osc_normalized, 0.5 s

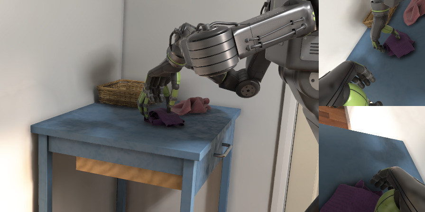R 431 -239 842, -13 -6 -99, 86 49 -15, 70, tips 15 4 124, 21 89 125, 4 89 126, -13 90 121, -28 92 108. L 402 -26 926, 1 0 -100, -62 78 -1, 42, tips 15 -18 124, 21 -75 125, 4 -76 125, -12 -76 122, -27 -78 109. Base. Camera 380 1220 1174, 3 -98 -21, -100 -4 6

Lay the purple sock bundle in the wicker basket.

[-0.004, 0.011, -0.111, 0.007, 0.001, -0.006, -0.42, -0.001, 0.016, 0.000, 0.000, -0.017, 0.001, 0.000, -0.014, 0.000, 0.000, -0.015, -0.002, -0.001, -0.010, 0.004, 0.000, 0.000, 0.000, 0.000, 0.000, 0.000, 0.12, 0.000, 0.000, 0.000, 0.000, 0.000, 0.000, 0.000, 0.000, 0.000, 0.000, 0.000, 0.000, 0.000, 0.000, 0.000, 0.000, 0.000, 0.000]
